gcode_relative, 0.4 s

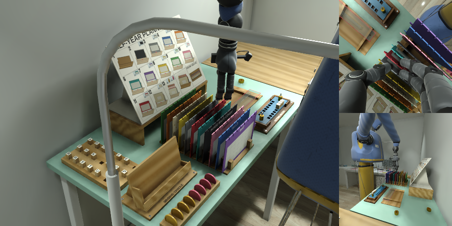R 541 -184 199, 6 -6 -100, -68 73 -9, 20, tips 0 -22 176, 15 20 178, -15 20 178. Base. Camera -74 765 856, 56 -61 -56, -74 -67 0

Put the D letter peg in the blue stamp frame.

G91 G1 X30.9 Y105.5 Z1.5 A0.6 B0.4 C34.9 S20.0
